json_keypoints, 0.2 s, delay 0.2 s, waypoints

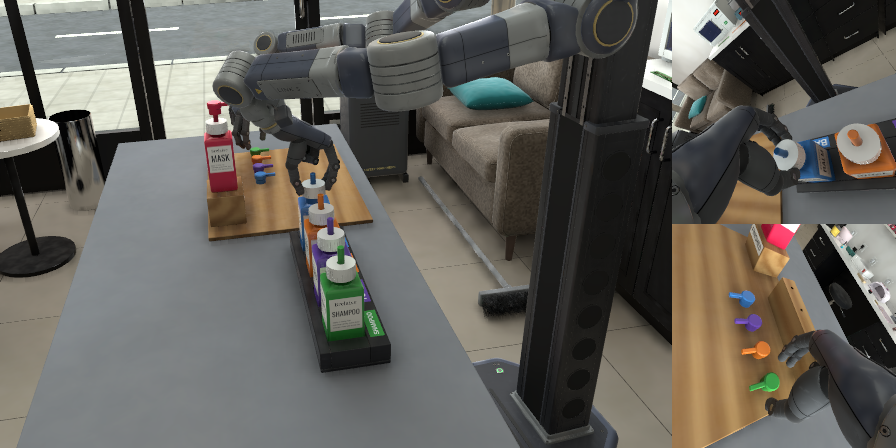R 495 -527 57, 0 0 -100, 74 68 0, 53, tips 15 13 124, 24 81 125, 6 81 125, -10 40 66, -22 39 59. L 461 8 153, 0 -1 -100, 97 24 0, 34, tips 15 -21 124, 24 -71 125, 6 -71 125, -10 -43 56, -22 -42 51. Base. Camera 683 1043 627, -22 -86 -46, -96 26 -3
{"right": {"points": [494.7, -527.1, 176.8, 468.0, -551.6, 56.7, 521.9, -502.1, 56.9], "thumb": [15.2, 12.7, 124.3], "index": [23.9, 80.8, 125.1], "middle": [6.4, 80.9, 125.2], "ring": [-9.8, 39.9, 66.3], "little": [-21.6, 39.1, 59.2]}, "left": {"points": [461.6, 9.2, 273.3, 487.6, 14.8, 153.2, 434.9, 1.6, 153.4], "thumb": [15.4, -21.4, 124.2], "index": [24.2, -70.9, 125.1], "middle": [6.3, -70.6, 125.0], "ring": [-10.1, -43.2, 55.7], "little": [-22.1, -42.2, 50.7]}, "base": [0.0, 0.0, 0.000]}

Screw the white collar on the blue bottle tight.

{"right": {"points": [494.3, -525.7, 177.6, 467.6, -550.7, 57.4, 521.8, -500.4, 57.7], "thumb": [15.3, 12.8, 124.3], "index": [23.9, 80.5, 125.1], "ring": [-9.8, 39.9, 65.7], "little": [-21.0, 40.0, 58.6]}, "left": {"points": [460.9, 9.8, 272.7, 480.5, 14.2, 152.8, 441.5, 5.5, 152.7], "thumb": [15.7, -39.4, 120.1], "index": [22.8, -61.3, 123.0], "middle": [6.1, -62.8, 122.6], "ring": [-10.2, -43.5, 55.6], "little": [-21.7, -42.2, 50.6]}, "base": [0.2, 0.4, -0.001]}
